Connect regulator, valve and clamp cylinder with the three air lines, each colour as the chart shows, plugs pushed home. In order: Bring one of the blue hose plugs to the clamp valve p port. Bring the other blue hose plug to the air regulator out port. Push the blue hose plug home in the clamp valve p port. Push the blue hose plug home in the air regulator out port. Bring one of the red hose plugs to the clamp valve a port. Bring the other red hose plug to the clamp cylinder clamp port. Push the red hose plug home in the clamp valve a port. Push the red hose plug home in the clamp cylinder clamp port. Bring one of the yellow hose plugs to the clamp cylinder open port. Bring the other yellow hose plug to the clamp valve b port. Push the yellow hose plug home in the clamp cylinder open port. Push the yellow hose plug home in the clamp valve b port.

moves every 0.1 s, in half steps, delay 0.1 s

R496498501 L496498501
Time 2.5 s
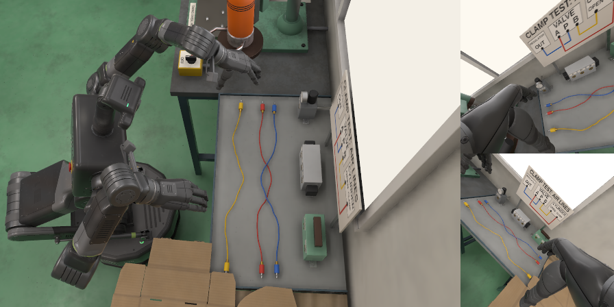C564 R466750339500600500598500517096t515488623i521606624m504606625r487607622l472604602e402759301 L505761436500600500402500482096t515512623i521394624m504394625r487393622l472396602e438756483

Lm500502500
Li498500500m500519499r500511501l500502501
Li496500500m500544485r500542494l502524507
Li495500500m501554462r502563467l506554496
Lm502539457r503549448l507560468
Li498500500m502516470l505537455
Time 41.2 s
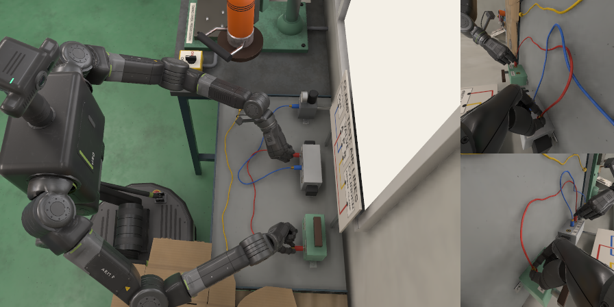C564 R545820324568569475500534594000t516536625i516557626m506543574r490540566l478539559e445778283 L549820404569572500509491599000t516465625i516447626m506457572r490460564l479460558e451779461

R525494498499502498500t499505498m500500497l501500498 L527494504t501476491m500500497r500500497l500500498
R528494495i501493498r500500497 L530494505m500500497r500500497l500500498
R532494494m500500498r500500498l500500498 L533496506
L533498506m500500497r500499497l501499498
R527496491 L526498505
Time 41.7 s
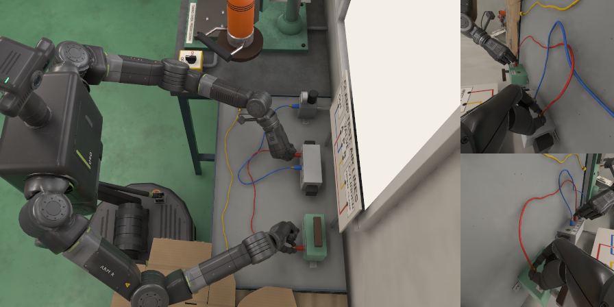C564 R547819325567570475500534594000t518535624i517555625m506543571r490540563l479540557e448777285 L551819404569573500509492599000t518463624i517446626m506456567r490460560l479460554e453777457

R512498493 L513498506m500500497r500499498l500499498
R499500496 L502500506
R492500497 L495500504
R488500498 L489500504m500499499r499499499l500499499
R488500498t500505498m500500499r500501499 L491500504
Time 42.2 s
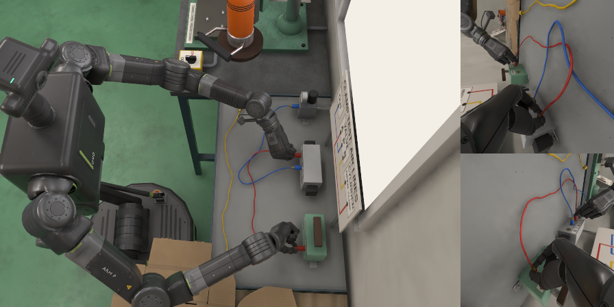C564 R547819324568569475501534594000t516536624i516556626m506543570r490540563l479540556e447777284 L550819404569572500509492599000t517463624i517446626m506456564r490459557l479459552e452778459

Rt501507498i501491497 L493498503
Rt502509497i502490496m500501498r500501498l500501499 Lm500499499r500499499l500500499
Ri502488496l500501498
Rt502510497i502487495m500500498
Rt501505499i501494498m500499500l501500500 L494498502t501481493i503522491m500500501l500500501
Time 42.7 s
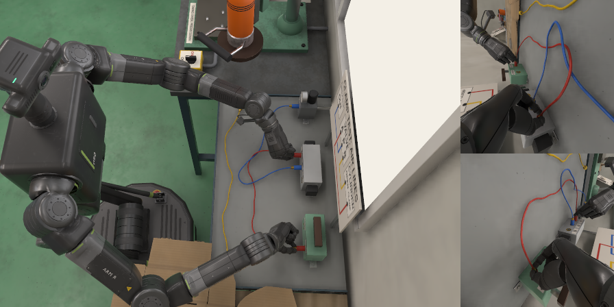C564 R546820324568568474501534594000t515537624i516555626m506544568r490542560l478541555e445778283 L550820404570572500508492599000t516463624i517446626m506455563r490457556l478458551e451779461

R496498500t500499500i500501500m500500501r500500501l500499501 L496498501t501494497i501506497m500501505r500501502
R492488501i500501500m500500501 L490488502t500510500i499489499m500503508r500502505l501502504
R481470506t500498500i500501500 L479470502t500516500i498483499m500501507r500502509l501502507e496492523
R464456508501508497500t500497500i500502500 L465456510500492500500t500517501i498481499m500500503l501502506
R449454507503522497500t500495500i499506500m500500501r500500501l500500501 L455452522499482498500t499509500i498490499m500500502
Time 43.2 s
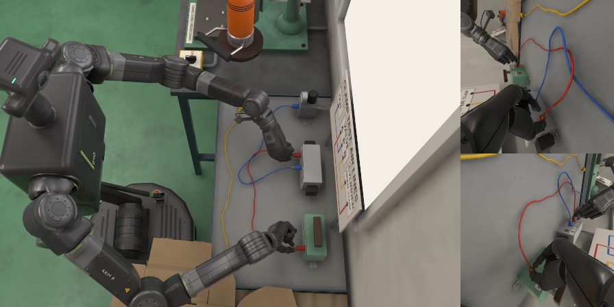C564 R544816324568568474501534594000t515535624i516557626m506544569r490541561l478540556e445777281 L548816404570572501508491599014t516474624i516433626m506457571r490460563l479460557e451779463

R445466503506536493500t500490501i499511500m500500502r500500502l500500502 L450466537497470499500t499502500i499498500m500500502r500500502l500500502
R447482497507546491500t500487501i499513500m500499503r500499503l501499502 L455482548497460499500m500500502
R450496494509552490500t500491500m500499503r500499503l501500502 L457496554497454499500m500500502
R453500491509554490500m500500502 L461500554497454499500
R452500489509556490500m500500502l500500502 L462500556497452499500
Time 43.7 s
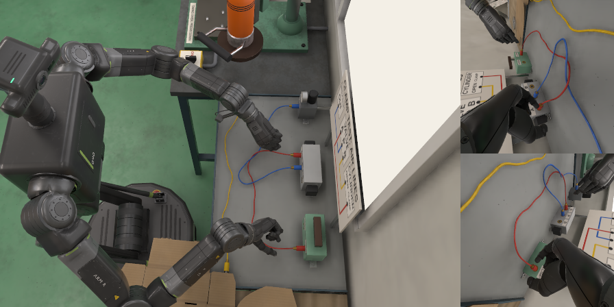C564 R531811323560566455537528589020t515522624i515571626m506543573r490540565l479539558e436781276 L536811416567571521477493597022t515479624i515427625m506457573r490460566l478461560e441782475

R451498490507554491500r500500501 L462498556497452497500
R451498492507554491500m500500501 L460498555499452496500
R452498489506554489500 L462500556499452498500
R452498489508556488500 L462500556497452499500
R452498489509556490500 L462500556497452499500
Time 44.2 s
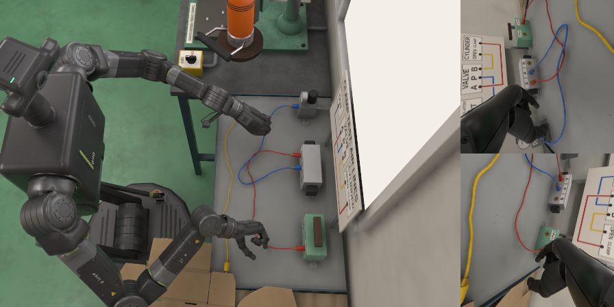C564 R518811319539566436576517563021t515521624i515572626m506543574r490540566l479539560e429791281 L527811431554571545439496580022t515479624i515427625m506457574r490460566l478461560e430790478

R452500489507556491500e493528535 L462500556499452498500
R454500488507554491500 L462500556499452498500
R454504488507552491500 L463506554499456498500
R454514488508550493500 L463514554499458498500
R454524488506546493500 L464524551499460498500
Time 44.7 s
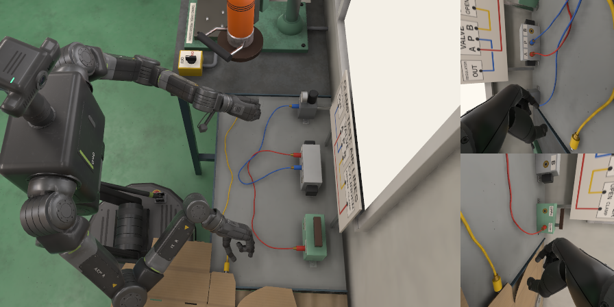C564 R505812316513569429597505522021t515521624i515572626m506543574r490540566l479539560e426799290 L517812446534571561413499549022t515479624i515427625m506457574r490460566l478461560e423796477

R454536488504542494500 L464536549498462501500
R460538490504534494500 L468540543498470501500
R469534493503524497500 L475534534500478500500
R481524495502516499500 L483522522502486499500
L492510507
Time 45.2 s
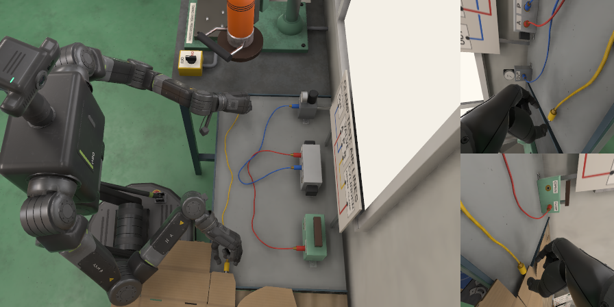C564 R495820314494572431600500492021t515521624i515572626m506543574r490540566l479539560e420804296 L508821457517572567403500524022t515479624i515427625m506457574r490460566l478461560e415800476

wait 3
L500498500
hold
R500500500 L502500499
R502500499
hold
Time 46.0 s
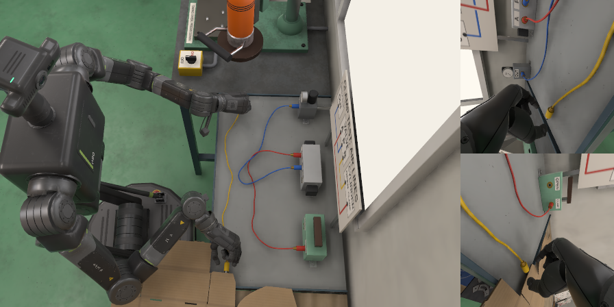C564 R494821314493572431600500490021t515521624i515572626m506543574r490540566l479539560e419805297 L508822458516572568403500523022t515479624i515427625m506457574r490460566l478461560e415800476

hold
hold
R497516499500498500500t500504501i500494500 L499516496500502500500t500495500i500506500
R496530500 L495530493
R496532500500498500500t500505500i500493500 L495534493500502500500t500495500i500506500
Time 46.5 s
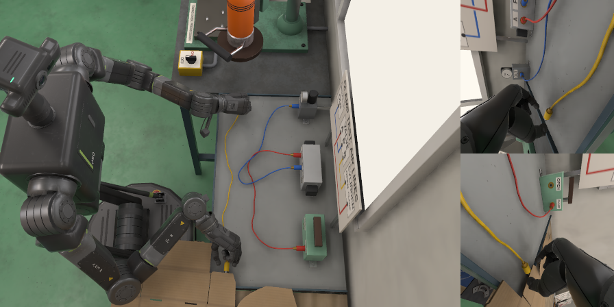C564 R494824313493572431600500491018t515523625i515569626m506543574r490540566l479539560e419805297 L508824458516572568403500524018t515476625i515430626m506457574r490460566l478461560e414800476

R498522501t500506500i500493500 L499522496t500495500i500506500
Rt500506500i500493500 Lt500495500i500506500
R500504500t500505500i501493500 L500502500t500495500i501506500
Rt500506500i501493500 Lt501495500i501507500
Rt500506500 Lt500495500i501507500
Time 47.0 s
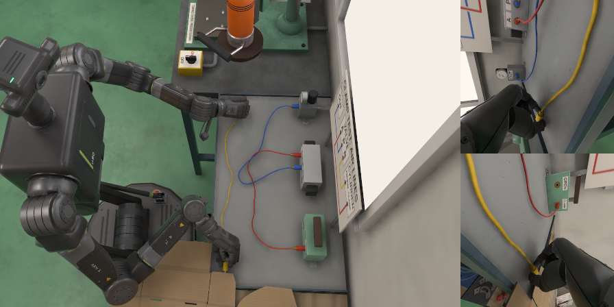C564 R494828314494572431600500491006t515531625i516560626m506543574r490540566l479539560e416806296 L508828457517572568403500524006t515469625i515438626m506457574r490460566l478461560e413802475

Rt501505498i501494498l500500499 Lt500495500i501508500
Rt501510497i502489496m500500497r500500497l500500498 Lt500496499i501507498r500500499
Rl501500497 Lt501491496i502511495m500500498r500500497l501500498
R501498502t501506498i501494498m500500497r500500497 L497498499t502486495i503514494m500500497
R503490518500496500500m500500497r499500497l501501497 L497486488501502502500m500500497r500500497l501500497
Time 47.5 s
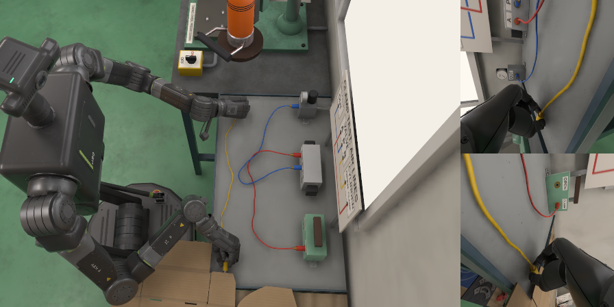C564 R494828314494572431600500491004t515532625i516558626m506543571r491540563l479539557e417806297 L508828457517572568403500524003t515467624i516442626m506457572r490460564l479461558e413802475

R508480536500492500500m500500497 L500470472501508502500t502488496i502512496m500500497r500500497
R518462534498478501500m500500497r500500497l500500498 L510454455500518500500t501492498i500508498m500500497r500500497l501500498
R526450522498466501500m500500497r500501498l500501498 L519446445501530502500t501493498i500506498m500500497r500500497l500500498
R532442511498456501500t501507498i501493497m500501498e522472459 L527446438501538502500i501507498m500500497l500500498
R533446508499454503500r500501499 L529450437503540501500r500499498l500499498
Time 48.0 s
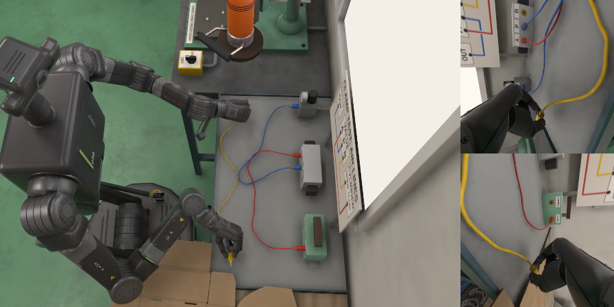C564 R499820320506571430600501509004t515531624i516558626m507544567r490541559l479540554e420805297 L510819447526572565408499539004t515467624i516441626m506457568r490460560l479461555e417801474

R537454511499452503500t501509498i501492498m500501498r500501499 L530460434503540501500t501492498i501508497m500499498
R537466517499452503500t501510497i501491497r500501498l500501499 L530470430501540502500t501490498i501510497m500499498r500499499l500499499
R539480521499454503500t501511497i501489497m500500498l500501498 L529484428501540502500t502489497i502511496m500499498r500499498l500499498
R539492523499454503500t501512497i502488496m500500498r500501498 L530494425501542502500t502487496i502512496m500499498
R541500527499454503500t501513496i502487495 L529500422501542502500t502486496i502513496m500500498
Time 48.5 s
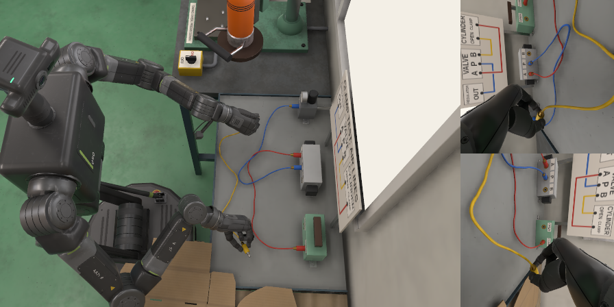C564 R510811324532571437587504549004t515532624i516558626m507545564r490542557l478542552e425798287 L519811429546571553427496568004t515467624i516442626m506455565r490459558l478459552e426796473

R541502527500452500500 L531502421501540502500i502514495r499499499
R542504529500452500500m500500499 L531502421500540500500m500500499
R541504527499452503500r499501499 L531502421500540500500r500499499
R541504527499452503500 L530504423501542502500r500499499
R542504529499452503500 L531504421501542502500
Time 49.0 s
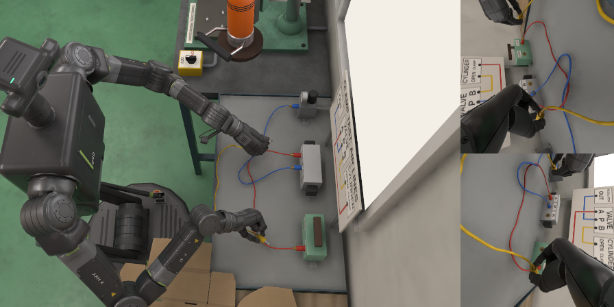C564 R522812332554570454560506580004t515532624i516558625m507545563r490543556l478542551e429791281 L528812408561571535456494590004t515467624i516442626m507455563r490458556l478459552e435792468

R542506529499452503500 L530504423501540502500
R543506528499452503500 L530502423501540502500
R544506523501454502500 L534504428501540502500
R543508521501456502500 L534508435500540500500
R545516516499460503500 L538516450500536500500
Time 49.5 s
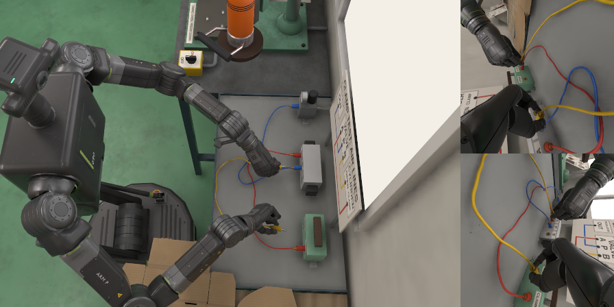C564 R534814339567571478523508597004t515532624i516558625m507545563r490543556l478542551e437781278 L537814387568572513490492599004t515467624i516442626m507455563r490457556l478459551e447785460

R548520511499464503500 L541520468500530500500
R543520506500472500500 L540520486500524500500
R533516502500480500500 L531518496500518500500
R518510501500488500500t502511497i502489496 L517510500500510500500t502488496i502511496l500499499
Rt501507498i501493498 Lt501492498i501507498
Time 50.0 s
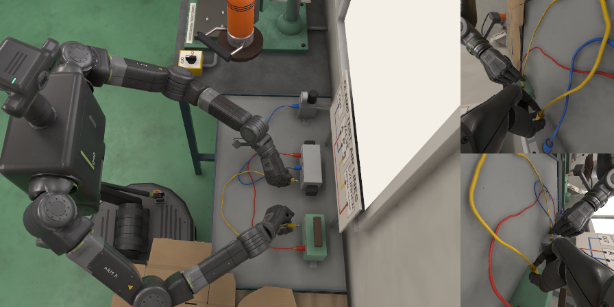C564 R545820342569572496497509600004t515532624i516558625m507545563r490543556l478542551e447776283 L547820380569572497512491599004t515467624i516442626m507455563r490457556l478458551e455777449

Rt501506498i501494498m500500501r500499501 Lt501493498i501506498m500500501r500500501l500500501
Rm500500502l500499501 Lm500501502l501501502
Rm500499502r500499502 Lr500501502
Rm500499502l501499501
L499498503
L497498503
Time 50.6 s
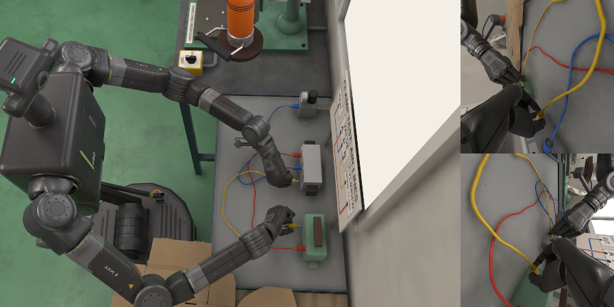C564 R545820342569572496497509600004t516532624i516558626m507544565r490542558l479541553e447776283 L547820380569572497513491599004t515467624i516441626m507456565r490458558l479459553e455777449

hold
L497498503
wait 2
R499498503500508500500t501510498i502490497 L499498503499492498500t501489497i502511497m500500501
R500498504500514500500t501512497i502488496m500501499r500501499l500501500 L501496502501486497500t501487496i502513496m500500499r500499499
R501498504498512501500t501513497i502487496m500501498l500501499 L503496501501488497500i502514495l500500499
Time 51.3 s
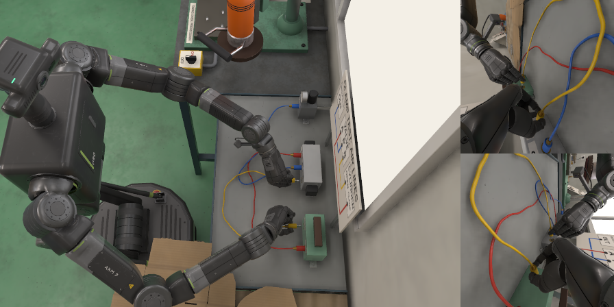C564 R545820342569572495499508600004t516532624i516558626m507544566r490542558l479541553e447776283 L547820381570572499511492599004t515467624i516441626m507456565r490458558l479459553e455778450

R503498503r500501498 L504496500t501487496m500499498r500499498
R507498501 L507498501
R509498501500500500500 L510496503
R511496500 L510496503
R510496503 L509498501
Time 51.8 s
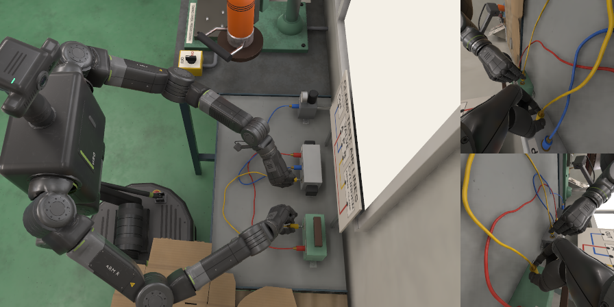C564 R547820341568572491504509600004t515532624i516558626m507545564r490543556l478541552e448776285 L549820381570571503505491599004t515467624i516442626m507455563r490457556l478459552e456777448

R509496501 L509496501
R513496499 L512496504
R516496498t501515495i502485494m500500499l500500499 L517496504t501484495i503515495l500499499
R520496496t501518494i503482493 L519496505t501481493i503518493
Rt501520492i504480491 Lt501478492i503520492
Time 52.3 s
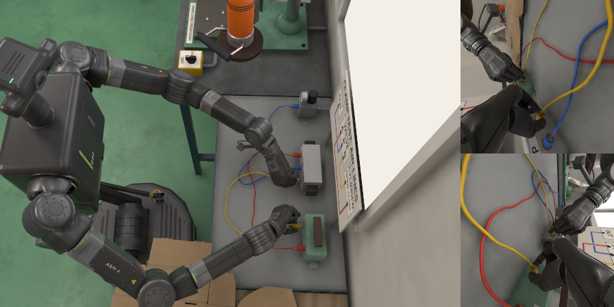C564 R549820341568573491504509600004t517532624i516558626m507545563r490543556l478542551e450776287 L551820381570571502506491599004t516467624i516442626m507455563r490457556l478458551e457776445

Rt501522492i504477490 Lt501476491i504523490
Rt500524490i500474487 Lt501474490i505526489
Rt500525490i497473486 Lt501473489i505527488
Ri503473487
Rt503525490 Li505527487
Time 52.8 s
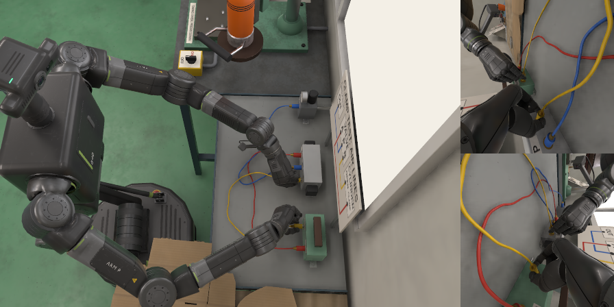C564 R550820341568573491504509600003t516533624i516557626m507545563r490543556l478541551e451775288 L552819381570571502506491599003t517466624i516442626m507455563r490457556l478458551e457775444

R506496498t501513496i501486495 L505498507t500486496i502514495
R499498498t499500500i499500500 L500500506500500500500t499500500i499500500
R488498498499498498500t500499500i500501500 L490500506500502500500t500501500i499499500
R473500498499494498500t500499500i500501500 L474502504500504500500t500502500i499499500
R468500500499494498500t500498499i500501499 L467502503501504502500t501502500i500499500
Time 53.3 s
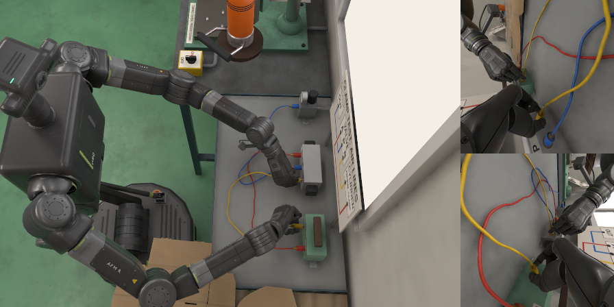C564 R549820341568572492503509600006t515532624i516560626m507545563r490543556l478541551e449776286 L551820381570571502507491599006t516468624i515439626m507455563r490457556l478458551e457776447

Rt501497500i500501500 Lt500503500i500499500
Ri500503499 L490496502500502500500t500504500i500495499m500502503r500501504l500502503
Rt500499501i499504500m500499505r500498503l501499504 Lt499502500m500501504l500501503
Rm500499504r500497504l500499503 Li499497499m500501507r500503504l500501503
Rt499500500m500499508r500498506l501498505 Lm500500506r500501505l501502504
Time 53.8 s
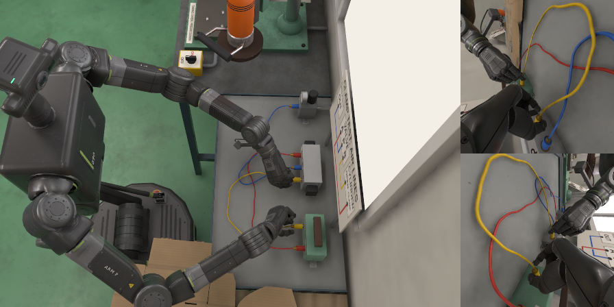C564 R546820341569572493501509600010t516529624i516563625m507544564r490542557l478541552e447776284 L547820381569572500509491599011t516472624i516435625m507456566r490458559l478459553e455777449

Rl500499503 Lm500499504r500501505
R494496502m499501504 L496494501i500501500m500500502r500500504l501501503
R494496502m499500502r500500502l500500502 L496494501m499500502
Rm500500502r500500502 Ll500500502
Rm500500502r500500502l501500502 Lm500500502r500500501
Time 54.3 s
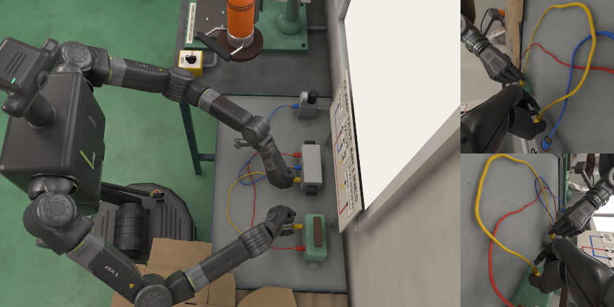C564 R546820341569572493501509600010t515529624i515565626m506544572r490540563l478539557e447776284 L547820381569572500509491599011t516472624i515435625m507457572r490460565l479461558e455777449

Rm500500502r500500502l501500502
R499496503 Lm500500501
Rt500503500i500496500 Lt499497500i500502500
R499496503502500499500t500505500i501494500 Lt499495500i500504500
Ri501494500 L498498501t500495500i501505500
Rt500504500i501494500 Lt500495500i500505500
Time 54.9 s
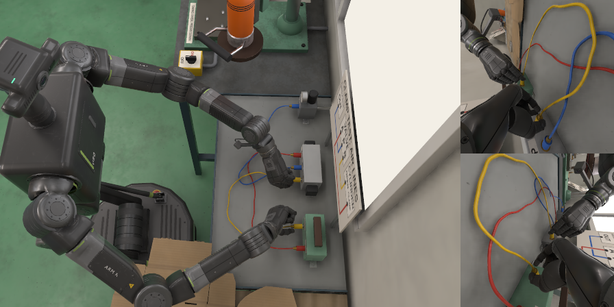C564 R546820341569572493501508600005t515532624i516560626m506543574r490540566l479539559e447776284 L548820381569572500509491599006t515468625i515437625m506457574r490460566l478461559e456777449

Rt500504500i500494500 Lt500495500i500505500
Rt499504500i500494500 Lt500495500i501505500
Rt500501500 L498496501t500495500i501505500
R502496499t501508497i502490496m500500499r500500499l500500499 L501496502t500496499i500504499
R506496500t502516493i503483492m500500497r500500497l500500497 L505496502t501489496i502511496m500500498r500500498l501499499
